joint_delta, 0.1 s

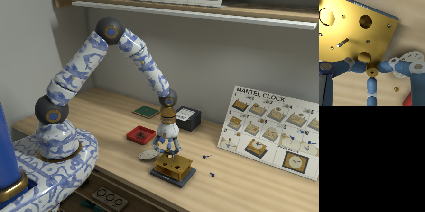R joints 32 35 -11 114 11 31 -129, 372 -281 63, -1 -1 -100, 21 98 -1, 24, tips 0 -20 132, 17 10 133, -17 11 132. Torso joints 558. Base. Camera -446 -791 766, 74 50 -45, 56 -83 0

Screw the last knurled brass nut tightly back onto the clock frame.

R513499515501485496402501t500500500i500500500m500500500
